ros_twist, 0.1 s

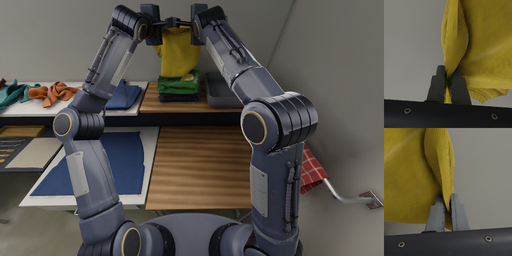R 726 0 1476, 96 21 -20, 21 0 98, 8. L 726 116 1476, 95 -24 -20, -20 0 -98, 8. Base. Head 0 47. Camera 54 1 1606, 68 0 -73, 0 -100 0

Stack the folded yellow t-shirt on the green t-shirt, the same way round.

right_twist: {linear: {x: 0.003, y: 0.000, z: -0.077}, angular: {x: 0.00, y: 0.00, z: 0.00}}
right_gripper: {position: 0.007}
left_twist: {linear: {x: 0.004, y: -0.004, z: -0.087}, angular: {x: 0.00, y: 0.00, z: 0.00}}
left_gripper: {position: 0.005}
cmd_vel: {linear: {x: 0.000, y: 0.000}, angular: {z: 0.00}}
head: {pan: 0.00, tilt: 0.00}
